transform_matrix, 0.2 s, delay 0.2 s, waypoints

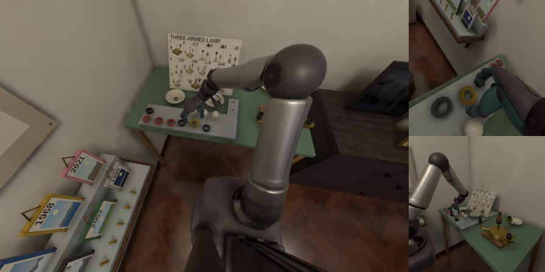R 434 282 849, 0 0 -100, -43 90 0, 66, tips 15 6 124, 23 87 125, 6 87 126, -10 40 66, -22 39 60. Base. Camera 8 164 1426, 49 7 -87, 14 -99 0
matrix: -0.903 -0.430 -0.001 0.434 -0.430 0.903 0.000 0.282 0.001 0.000 -1.000 0.849; gripper: 0.066; thumb: 0.015 0.006 0.124; index: 0.023 0.087 0.125; middle: 0.006 0.087 0.126; ring: -0.010 0.040 0.066; little: -0.022 0.039 0.060
base: 0.000 0.000 0.000

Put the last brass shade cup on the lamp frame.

matrix: -0.979 -0.204 0.002 0.435 -0.204 0.979 -0.001 0.280 -0.001 -0.002 -1.000 0.829; middle: 0.006 0.088 0.126; little: -0.021 0.039 0.060
